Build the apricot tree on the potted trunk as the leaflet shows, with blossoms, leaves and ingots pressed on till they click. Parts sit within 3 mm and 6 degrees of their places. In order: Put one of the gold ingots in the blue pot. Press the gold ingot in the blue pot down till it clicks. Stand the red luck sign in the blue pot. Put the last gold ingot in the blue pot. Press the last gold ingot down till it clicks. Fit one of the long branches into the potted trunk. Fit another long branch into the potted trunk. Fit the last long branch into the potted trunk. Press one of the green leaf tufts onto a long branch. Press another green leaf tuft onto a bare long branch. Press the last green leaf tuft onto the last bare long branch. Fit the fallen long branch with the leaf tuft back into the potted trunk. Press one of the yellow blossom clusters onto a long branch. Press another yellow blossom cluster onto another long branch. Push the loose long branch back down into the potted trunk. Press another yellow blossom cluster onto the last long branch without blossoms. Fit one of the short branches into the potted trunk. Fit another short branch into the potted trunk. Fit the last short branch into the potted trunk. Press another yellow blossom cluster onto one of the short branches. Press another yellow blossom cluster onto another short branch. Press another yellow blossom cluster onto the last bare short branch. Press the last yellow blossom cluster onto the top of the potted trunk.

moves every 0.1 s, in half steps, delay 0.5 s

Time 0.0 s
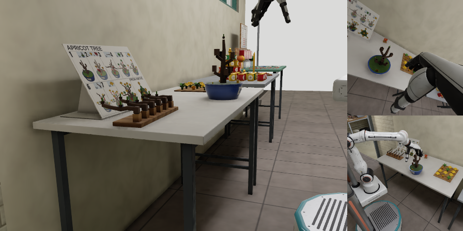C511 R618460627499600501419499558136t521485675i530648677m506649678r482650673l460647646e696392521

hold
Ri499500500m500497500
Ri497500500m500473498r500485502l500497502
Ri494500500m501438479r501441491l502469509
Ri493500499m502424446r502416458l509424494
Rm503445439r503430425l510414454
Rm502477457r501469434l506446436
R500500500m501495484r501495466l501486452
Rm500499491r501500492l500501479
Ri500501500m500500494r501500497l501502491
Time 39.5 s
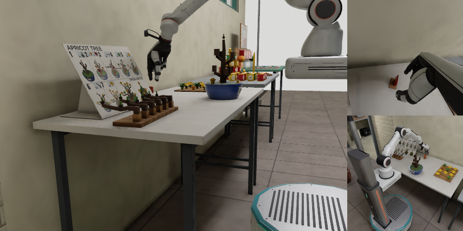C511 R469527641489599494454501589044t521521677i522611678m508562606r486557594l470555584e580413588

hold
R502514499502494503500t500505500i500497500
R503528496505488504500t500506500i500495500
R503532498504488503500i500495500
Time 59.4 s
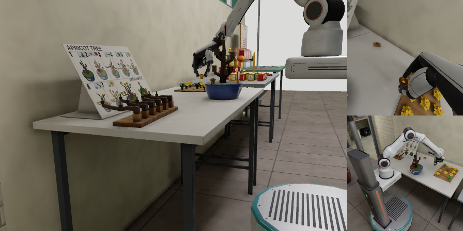C511 R541524682493599485405499532013t522542676i522590678m509564589r486560580l469559572e618398615

R540488404
R529490426
R520494450
R508496477
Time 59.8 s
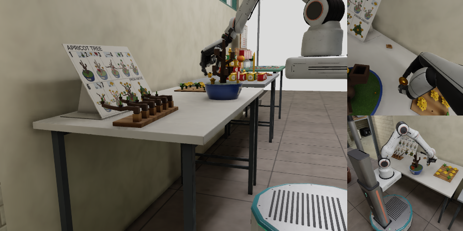C511 R551522660494599485405499532013t522542676i522590678m509564589r485561579l469559572e625386602

hold
R500500500
hold
hold
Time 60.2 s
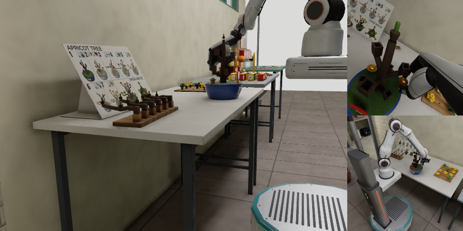C511 R557519644494599485405499532013t522542676i522590678m509564589r485561579l469559572e630379591

hold
hold
R501498502
hold
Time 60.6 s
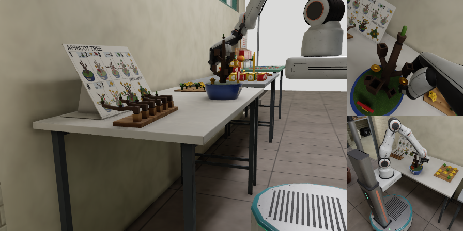C511 R558520643494598484405500532013t522542676i522590678m509564589r485561579l469559572e630379591

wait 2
R502512499500498500500
R502526499501496497500
R503530501499496498500
R502524499500498500500
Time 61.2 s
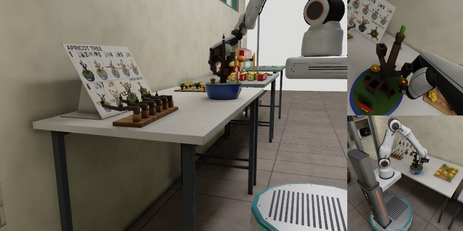C511 R558519643494598483405500532013t522542676i522590678m509564589r485561579l469559572e630380591

R502514499
hold
hold
hold
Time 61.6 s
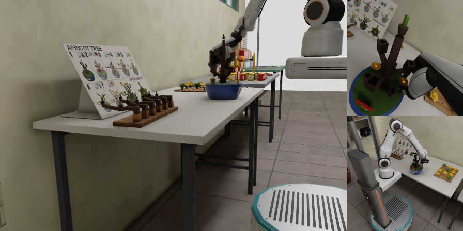C511 R558524643496598483404501529013t522542676i522590678m509564589r485561579l469559572e628381595

Rt500505499i500496499
Rt500501500i500499500
Rt500499500i500501500
Rt500498500i500502500
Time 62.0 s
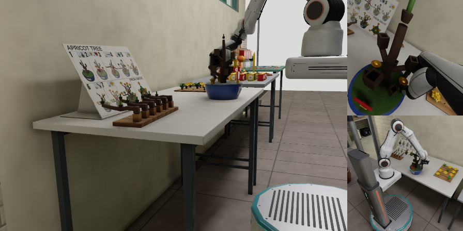C511 R558526644496599483404501529013t522542676i522590678m509564589r485561579l469559572e627382596

Rt500498500i500502500
Rt500497500i500503500
Rt500494500i500506500m500499506r500498505l501498504
Rt500494500i500506500l500498505
Rm500499511r500497509l501498508
Rm500499506r500499506l501498506
Rm500500503r500500505l500500504
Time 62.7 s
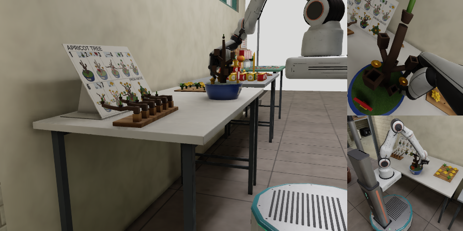C511 R558526644496599483404501529017t521540676i521593678m509564589r485561579l469559572e628382596

Rm500500503r500500503l500500502
Rr500500503l501500503
R500496500m500500503l501500502
R500488500m500500503r500499502l501500502
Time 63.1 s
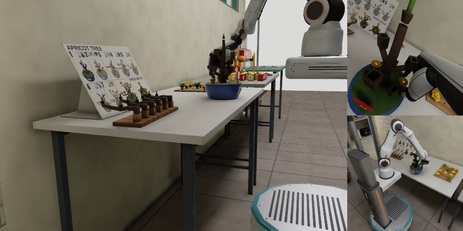C511 R558526644496599483404501529026t521534676i522600678m509562598r486558587l469557579e628382596

R502476499m500500503r500499502l501499501
R511474496m500500503
R526478490
R534486488
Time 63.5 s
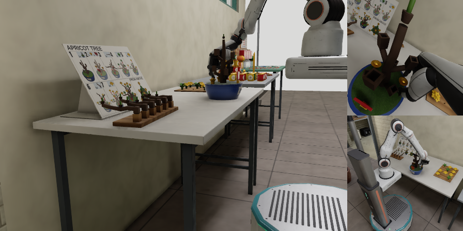C511 R558526644496599483404501529026t521533676i522600678m509562601r486558592l469556583e628382596

R535494489
R526500492
R511502496
hold
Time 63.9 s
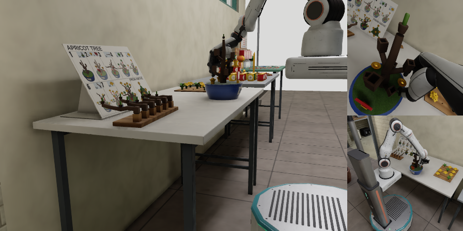C511 R560521643496599484404501530026t521533676i522600678m509561605r486557594l470555585e631380592

hold
hold
R500504500
R500514500
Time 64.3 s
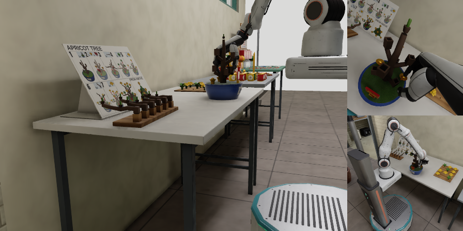C511 R566520641495599484404500530026t521533676i522600678m509561605r486557594l470555585e633378590

R502524499
R503532498
R506530494
R508524493
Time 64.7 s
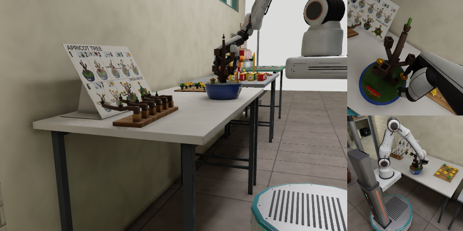C511 R566521641496599483404501529026t521533676i522600678m509561605r486557594l470555585e633379590

R506504494i499498500
R508486493
R504486495
Ri500497500
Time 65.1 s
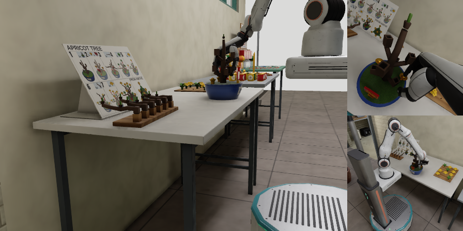C511 R565522642493598484405498530026t521533676i522599677m509562605r486557594l470555585e632380593

Ri500499500
hold
R502496499
R502486499
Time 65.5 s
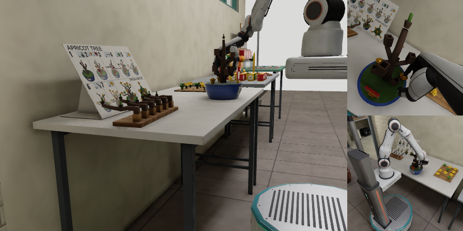C511 R566521641495599484404500530026t521533676i521600678m509561605r486557594l470555585e633379590

R501472502
R497460515
R492458527
R481474527
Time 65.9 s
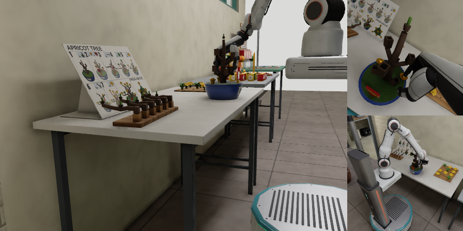C511 R566521641496599483404501529026t521533676i521600678m509561605r486557594l470555585e633379590

R472498516
R467514507
R471518502
R484512500
